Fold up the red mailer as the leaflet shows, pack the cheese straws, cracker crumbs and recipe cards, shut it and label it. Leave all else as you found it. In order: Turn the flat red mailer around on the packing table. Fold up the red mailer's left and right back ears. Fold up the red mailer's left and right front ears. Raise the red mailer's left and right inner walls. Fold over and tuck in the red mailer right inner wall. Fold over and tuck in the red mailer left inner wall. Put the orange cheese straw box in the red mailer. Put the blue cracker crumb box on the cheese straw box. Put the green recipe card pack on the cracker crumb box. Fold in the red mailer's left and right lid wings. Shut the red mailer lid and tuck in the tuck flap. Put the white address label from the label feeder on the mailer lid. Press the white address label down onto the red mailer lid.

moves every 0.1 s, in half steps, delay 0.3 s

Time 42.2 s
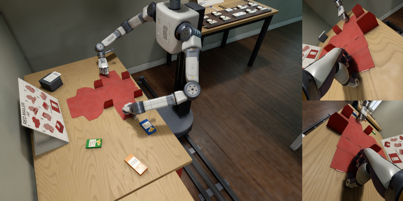C545 R404761594504599489529488405029t516516607i516576607m506544575r490540566l478539560e446696678 L461761482493599510560512421029t515484607i516424607m506456574r490460566l478461560e555697468

R510460480 L490460520
R512462477t501503498 L488462523t500496498
R514466473 L485466528
R516470470t501503498 L483468532
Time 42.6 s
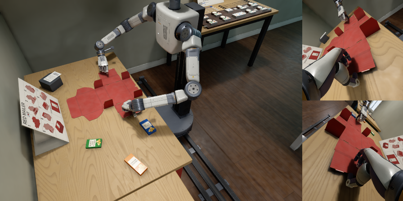C545 R404755593503599489529488405029t516516607i516576607m506544575r490540566l478539560e446694679 L461755483493599509560512421029t516484608i516424607m506456574r490460566l478461560e555695467

R518476465t500503499 L482474535
R520480461 L480480539
R521486459 L479486541t500498499
R520492461t501500500e491500486 L480492539e481500501
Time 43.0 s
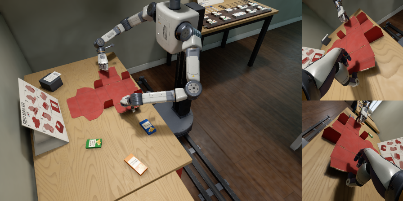C545 R407748589503599489529488405027t516518606i516576607m506544575r490540566l478539560e444692679 L459747487493599509560512421027t516483606i516424607m506456574r490460566l478461560e555693466

R513498471 L483498529
R507502483 L490502515t500501500
R495508509t500499500 L505508491
R484516530t500498501 L516514470t499502501
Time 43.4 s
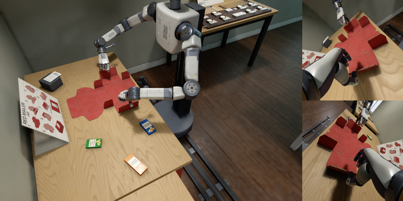C545 R410743582503599489529488405025t516520605i516576607m506544575r490540566l478539560e443692677 L456743494493599509560512421025t516480605i516424607m506456574r490460566l478461560e552693466

R476526546 L523524456t499502501
R475532548t500498501 L523532451t499502501
R476532546 L522532453
R481524542t500499500 L517520464t500501500
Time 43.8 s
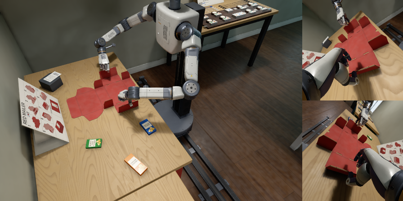C545 R410744583503599489529488405026t517519606i516576607m506544575r490540566l478539560e443691677 L456743493493599509560512421025t516480606i516424607m506456574r490460566l478461560e552693466

R488506532494498499500 L502482496498498499500
R496490521487498495500t499500500 L485450537
R500482513483496493500t500501500 L465456576496496498500
R499482511483496493500 L454486598496494495500
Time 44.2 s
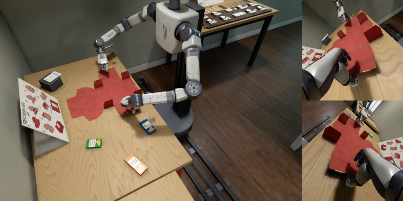C545 R405749592504599488529488405028t516517607i516576607m506544575r490540566l478539560e445691681 L460749485493599510560512421027t516483606i516424607m506456574r490460566l478461560e556693465

R500488509483496493500 L447506610494494495500
R501490507482496495500 L446508609494494495500
R504490505482496495500 L450508609496494495500e429522528
R507492504483496493500 L449508611495494497500
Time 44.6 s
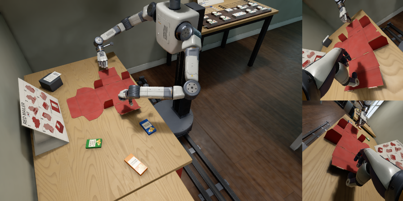C545 R405746595508597479531477408027t516518607i516576607m506544575r490540566l478539560e447692683 L455742497494600508562509422028t516483606i516424607m506456574r490460566l478461560e551693466

R506494501483496493500 L448510608495494497500
R506496501483496493500 L450514605496494495500
R503496499487496495500 L463526580
R504498500489496494500 L479538550496496498500
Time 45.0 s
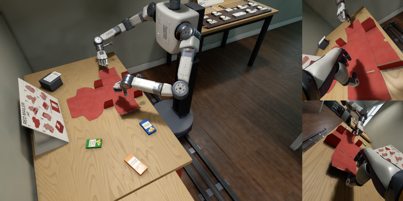C545 R406744596512594467532465412027t516518607i516576607m506544575r490540566l478539560e449693684 L444744519498600503566504425028t516483606i516424607m506456574r490460566l478461560e537698472

R503498499493498496500 L492540520
R504498497495498497500 L499534506
L501520498
L500508500
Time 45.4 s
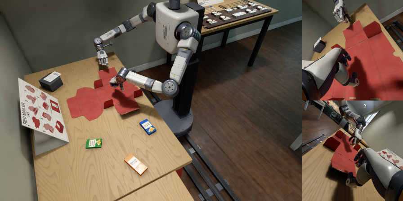C545 R407743595517589459533455417027t516518607i516576607m506544575r490540566l478539560e450695683 L437749535500600500568500427028t516483606i516424607m506456574r490460566l478461560e525703481

hold
hold
hold
Rt500499501i500501502
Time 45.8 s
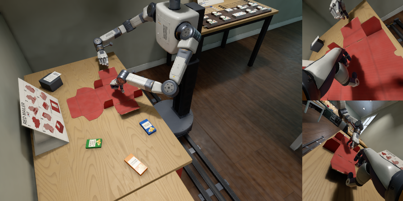C545 R407743595518588457533453418027t516518607i516576607m506544575r490540566l478539560e450696682 L436753536500600500569500427028t516483606i516424607m506456574r490460566l478461560e525705482

Rt501495508i500507510m499501511
Rt501486516i501518517m498514535
Rt500477515i505525514m499537547
Rt498476508i506518507m501557537
Rt500484501i506507501m502544516
Rt499493499i504503499m502527502
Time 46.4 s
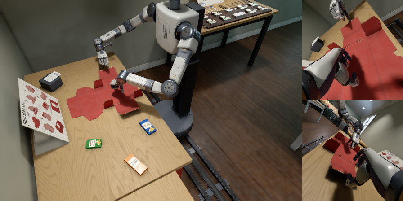C545 R407743595518588457533453418037t517512615i516585619m505544589r490540566l478539560e450696682 L436753536500600500569500427028t516483606i516424607m506456574r490460566l478461560e525705482

Rm500512499
Rm500507500
Rt499499500
hold
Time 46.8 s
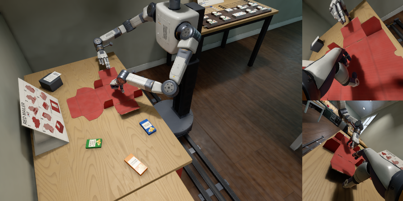C545 R407743595518588457533453418096t516489623i523603625m506599625r490540566l478539560e450696682 L436753536500600500569500427028t516483606i516424607m506456574r490460566l478461560e525705482

hold
R501506498 L500502500t499506507i499491511
R502514496e499500497 L500504500t500512515i499480518
R504520493 L500508500t499518516
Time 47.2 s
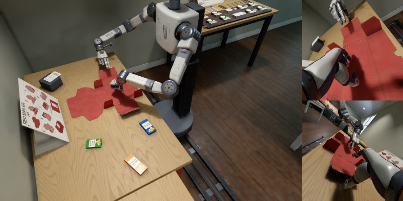C545 R407743595518588457533453418096t515487623i524602626m506606625r490540566l478539560e450696682 L436753536500600500569500427028t516483606i516424607m506456574r490460566l478461560e525705482

R503518490 L500512500t498513510
R506520489 L500516500t502507504
R506518489 L500518500t502502501
R507514486 L500518500t501501500
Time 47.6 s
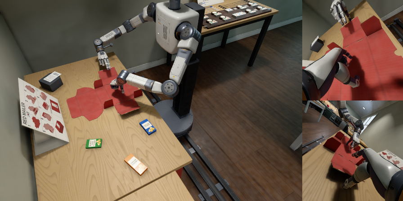C545 R408745594518588457533453418096t515487623i524602626m506606625r490540566l478539560e450696682 L436754536500600500569500427049t516495621i515405624m506456574r490460566l478461560e525705482

R509508482 L500518500t499501500
R513506475 L501520498t498500500
R515502467 L501526498
R517502459 Lt498499500
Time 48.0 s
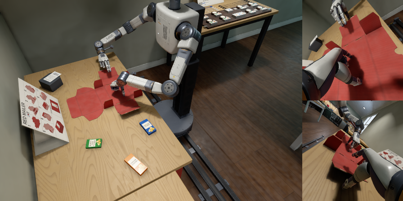C545 R409749592518588457533453418096t515488623i524602626m506606625r490540566l478539560e450698680 L436757536500600500569500427057t517502624i515404625m506456574r490460566l478461560e526706483

R520500454
R521500450 Lt497497501
R520498452 Li500497500
R514488464500500500500t501501501e494498495 Lt497496501
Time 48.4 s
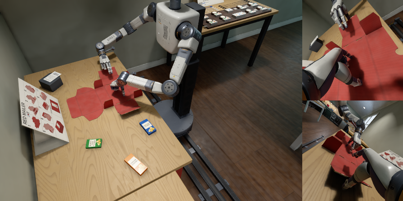C545 R412749586518588457533453418096t515487623i524602626m506606625r490540566l478539560e450700678 L436757536499600500569501427058t516504624i515406626m506456574r490460566l478461560e525706484

R507476479
R503468486 Lt498497500i501498499
R503466486 Lt499493501i501505500m500500499r500500499l501500499
R507462479t500501501 Lt499487502i501511501m500500497r500500497l501500497
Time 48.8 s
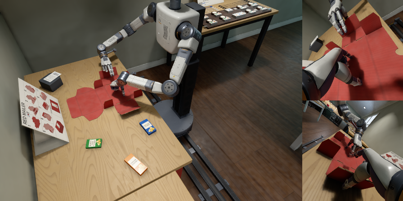C545 R417748578518588457533453418096t515487623i524602626m506606625r490540566l478539560e450702675 L436757536499600501569501427058t516504625i515406626m506456574r490460566l478461560e525706484

R510458472 Lt499485501
R515456463t500503501 Lt499488501i500507501m500500497r500500497
R519458456t500505502 Lt499490501i500505501m500500497r500500497l500500498
R523464447 Lt499493501i500504501m500500497l500500498
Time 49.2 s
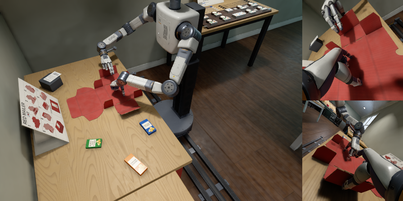C545 R418741575518588457533453418096t515486622i524602626m506606625r490540566l478539560e448699676 L436757537499600501569501427058t516505624i515407625m506456573r490460565l479461558e525706484

R525472443t500506502e484498478 Lt499495501i501502501m500500497r500500497l500500498
R524480445 Lt499496500i501501500r500499499l500499499
R520490449t501505502 Lm501500500
R513498462 Lt499492501i501505501
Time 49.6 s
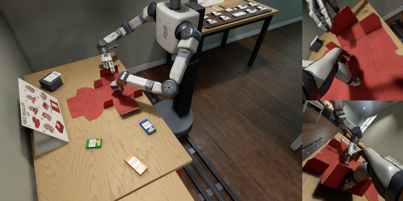C545 R422732567517588457533453418096t515486622i524602626m506606625r490540566l478539560e446698674 L436757537499600500569501427056t516503624i515407626m506456569r490460561l479461555e525706484

R508500477 Lt499493501i500504501m500500499r500499499
R501502489 Lt499495501i500502500m499500499
R498504495 Lt499496501i500501500m499500500r499500500
Rt500501501 Lt499497501m500500502r500500501l500500501
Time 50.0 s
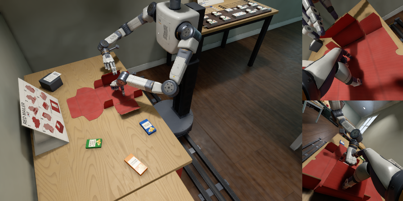C545 R427728557518589457533454418096t515489623i524602626m506606625r490540566l478539560e443699669 L436757536499600501569501427057t516503624i515407626m507456568r490459560l478460554e525706484

Rt501500500 Li501500500m500500503r500500502
Rt500499500 Lt499497500i500499500m500500503r500500503l501501502
Ll501501502
Rt500499500 Lm500500502
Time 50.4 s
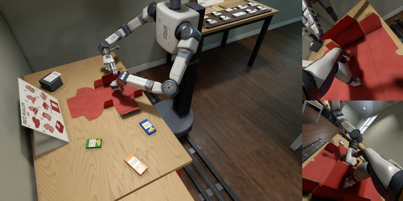C545 R428728556518588457533453418096t515490624i524602626m506606625r490540566l478539560e443699668 L436757537499600500569501427056t516503625i515407626m506456568r490459560l478460555e525706484

R496504500t500505501i500498500m500495500 Lt499498500
R484504521t500513501i500490500m500488500 Lr500501501l500500501
R472504546m500488500 Lm500500501
R464506578t500513500m500488500
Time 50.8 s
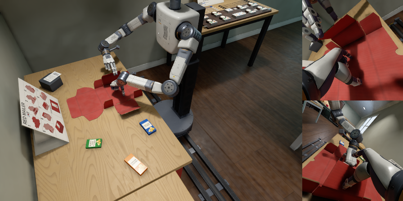C545 R428728556518588457533453418096t515489623i524602626m506606625r490540566l478539560e443699668 L436757536499600500569501427056t516503624i515406626m506456571r490459563l479461557e525706484

R467508598t500512500i500493499m500488500 Lr500500501
R492510606t500498500i500490500m500488500e532468582 Lm500500501
R522510601i500489500m500488500e538460587
R555508576509498500500i500489500m500488500
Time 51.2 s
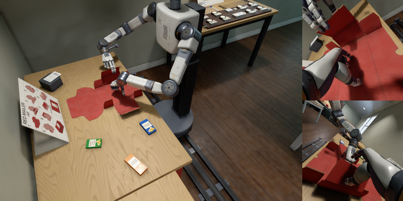C545 R424729565517588457533453418076t515501624i523592626m506593625r490540566l478539560e445698674 L436757536499600501569501427057t516503624i515406626m506456572r490460564l479461558e525706484

R575504541518496500500i500489500m500490500 Ll500500501
R568502504529494501500t500512500i500498499m500498499r500500499l501500499 Lt499498501
R545506483536494501500t500504500i500496500m500497500r500500501l501500500 Li501499500
R526506471539492502500t500511500r500500501
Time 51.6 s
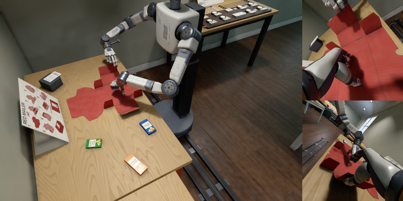C545 R427730585517589458533455417064t515500624i523579626m506578625r490540566l478539560e452690690 L436757537499600501569501427057t516503624i515407626m506456573r490460564l479461558e525706484

R521508468539492502500t500512500r500500501
R519518467541492503500i500498500
R520532465539494502500t500505500i500498500m500498500r500500499 Li500499500
R515548472529496501500t501515497i499491498m500492497r500500498l500500498
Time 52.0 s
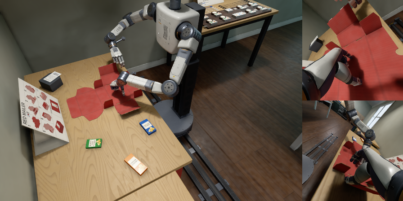C545 R439731585517596480538475411051t515507625i523573626m506573625r490540566l479539559e449687689 L436757536499600500569501427056t516503625i515407626m506456573r490460565l478461559e525706484

R508556480515498501500t500504500i501500500m500501500r500500499l500499500 Lt499498500l501500499
R504552488t500509498i500498499m500498499l500500499 Lt499497500i500501500m500500499r500500499
R502540492t499497501i501505501m500505502r500500501l500500501
R497524496m500502501 Li501500500m500500498l500500499
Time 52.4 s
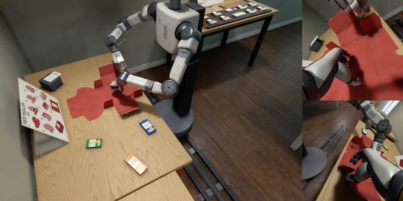C545 R443737580516599505542498409035t515519624i523569625m506569625r490540566l479539559e442691676 L436757536499600500569501427056t516503625i515407626m506456573r490460565l478461559e525706484

Lm500500499
Ri500501500 Lt499497500i500499500
Lm500500501
Lt499498500l500500501
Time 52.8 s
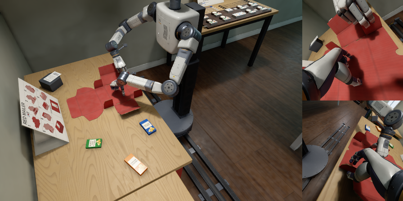C545 R444745578515599507542500409032t515524624i524571625m506571625r490540566l479539559e442694674 L436757536499600500569501427057t516503624i515407626m506456572r490460564l479461558e525706484

R498502499 Lr500500501
Rt500505500i500495500m500495500
Li500499500
Rt500505500i500495500m500494500 Lm500500501
Rt500505500i500494500m500494500
Rt500504500i500495500m500494500
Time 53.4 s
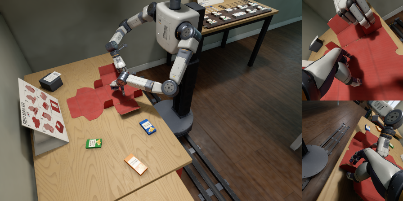C545 R444745578515599507542500409032t515523624i524571625m506570626r490540566l479539559e443694674 L436757536499600501569501427057t516503624i515406626m506456572r490460564l478461558e525706484

Rt500504500i500494500m500494500
Rt500504500i500494500m500494500
Rt500504500i500494500m500494500
Rt500505500i500494500m500494500
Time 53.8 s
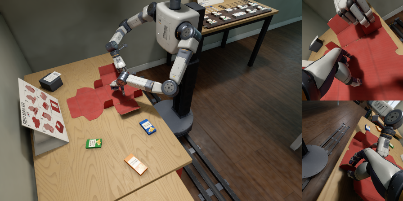C545 R444745578515599507542500409018t515529624i524563626m506562626r490540566l479539559e443694674 L436757536499600501569501427057t516503624i515406626m506456573r490460565l478461558e525706484

Rt500505500i500494500m500494500
Rt500505500i500494500
Rt500505500
Rt501507497i499496498m500496497r500500499
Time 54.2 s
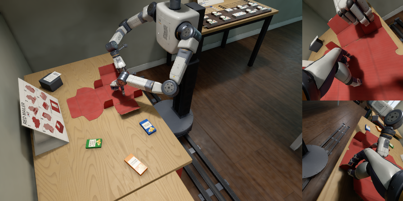C545 R444745578515599507542500409006t515534624i524556626m506555626r490540566l479539559e443694674 L436757536499600501569501427057t516503624i515406626m506456573r490460565l478461558e525706484

Rt502515494i498494496m499492495r500500497l500500498
R496502498t502521491i497491495m499489493l501500497
R493500492501500498500r500500497
R489498486r500500497l501501497
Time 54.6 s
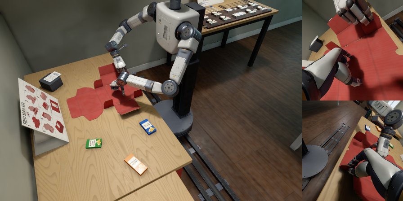C545 R444745578515599507542500409000t515537625i524551626m506552626r490540566l479539559e443694674 L436757536499600501569501427057t516503624i515406626m506456573r490460565l478461558e525706484

R483496485r500500497
R476494485r500500497l500500498
R470496484500500500500r500500497l500500498
R464498483
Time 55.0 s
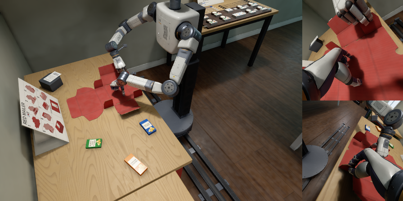C545 R444745577516598507542500409000t515539624i524551625m507552625r490540562l479539556e442695673 L436757536499600501569501427057t516503624i515406626m506456573r490460565l478461558e525706484

R460500481m498489494r500501497l500501498
R458504481
R459506479
R461510480i498492497m497488493r499501499l500501499
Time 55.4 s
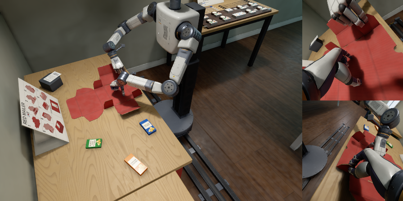C545 R440743575517598508543500410000t516539624i524551625m507552625r490540559l479540553e440695669 L436757536499600500569501428057t516503624i513405625m506456573r490460565l478461558e525706484

R461516480
R460524481 L505526498
R463532485i498493497r500502499
R466538487
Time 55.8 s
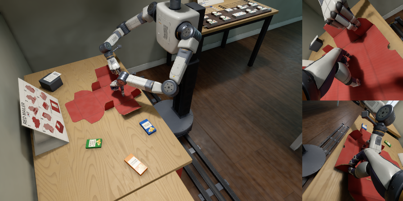C545 R434743571517598508543500410000t516539624i524551625m507553626r490541557l478541552e439695664 L436757536499600499569500428058t512503624i513403625m506456573r490460565l478461558e525706484

R472540490
R478542491
R484542496
R492540498
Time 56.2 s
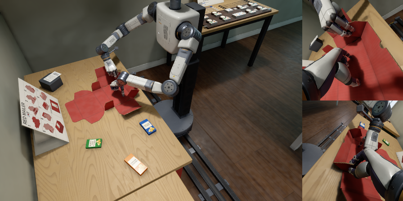C545 R428745568516598507543499410000t515539624i524550625m504552625r490543556l478541551e437696659 L436757536499600499569500427058t512503624i513403625m506456573r490460565l478461558e525706484

R498536504
R502532505
Ri497492497m502489495
hold
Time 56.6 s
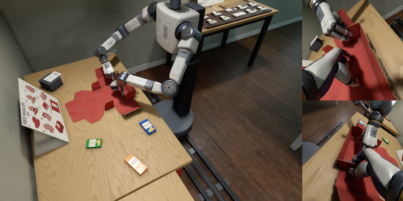C545 R424749566516599507542499409000t513539623i524550625m504552625r490543556l478541551e437697656 L436757536499600500569500427058t512503624i513403625m506456573r490460565l478461558e525706484

hold
hold
R506520505t504515495i499493497m497490495
R506516505t502506498i500497499m499496498
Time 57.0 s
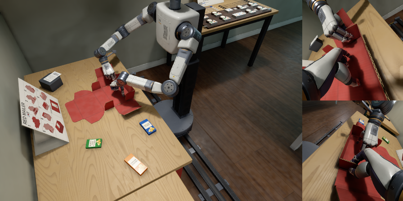C545 R423751566515599507542499409000t512539623i523551625m508552625r490543556l478541551e438698656 L435757536499600500569500427058t513503624i513403625m506456573r490460565l478461558e525706484

Rt500499500i500501500m500501500e500496504
R502512505t500497500i500503500m501503500
R483498493501496498500t500496500i500505500m501505500
R464482479500494500500t501486500i500516500m500517499r500499502l500499503
R444470464500492500500t502489501i500516500m499514500r500498506
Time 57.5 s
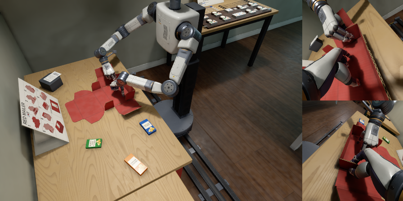C545 R424751566516598507542500409000t512538624i523551625m508552625r490543556l478541551e437697656 L435757536499600500569500427058t513503624i513403625m506456573r490460565l478461558e525706484

R432464458500490500500i500511500r500499504
R425466454499490502500m498502500r500497504l501498503
R423476453496492507500t501500500m499500500r500498504l501498503
R421490452494496511500i501500500m499500500l501499503
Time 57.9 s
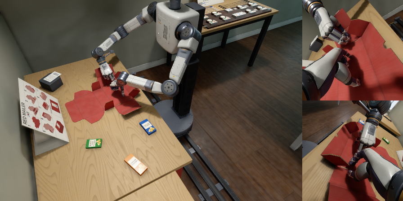C545 R418749563516598508546500411023t513527624i523564625m508566625r490542558l478541553e435695650 L435757536499600500569500427058t513503624i513403625m506456573r490460565l478461558e525706484

R423502453493498514500
R434508459493498514500r500500502l500500502
R449510469494500512500r500501501
R462510478494500511500r500501501
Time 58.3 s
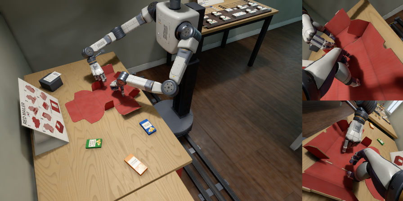C545 R403743554512599507550500414028t515525624i523568625m507568625r490539564l479539557e431690634 L435757536499600500569500427058t513503624i513403625m506456573r490460565l478461558e525706484

R474508484496500507500r500501501l500500501
R485504490
R493504496
hold
